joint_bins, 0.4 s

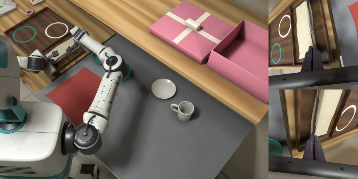R joints 96 17 -108 63 -101 43 -78, 738 -76 42, 62 20 -76, 52 62 59, 2. L joints 102 19 -110 103 -126 73 46, 581 57 43, 66 4 -75, -55 -65 -52, 2. Torso joints 250. Camera -330 -429 1140, 57 3 -82, 5 -100 -1

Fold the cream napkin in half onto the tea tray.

128 131 126 133 126 129 130 8 125 125 127 128 125 130 132 3 128
